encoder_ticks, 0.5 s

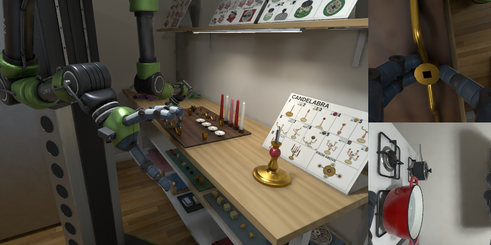R joints 10 -36 141 0 -63 0, 436 -285 343, 97 -18 -14, 14 -2 99, 126, tips 0 -75 146, 12 74 147, -12 74 147. L joints 88 -6 87 -34 -103 -59, 31 519 28, 0 0 -100, -86 -51 0, 20, tips 0 18 144, 12 -17 146, -12 -21 146. Torso joints 816. Base. Camera 612 -606 535, -38 85 -36, 91 41 0
2162,1637,3651,2042,1335,2053,126,0,-75,146,12,74,147,-12,74,147,3049,1984,3035,1663,877,1382,20,0,18,144,12,-17,146,-12,-21,146,816,0,0,2048

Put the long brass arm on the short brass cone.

2162,1637,3651,2043,1335,2052,126,0,-75,146,12,74,147,-12,74,147,3048,1975,3086,1657,843,1358,5,0,4,139,12,-7,142,-12,-5,141,816,0,0,2048
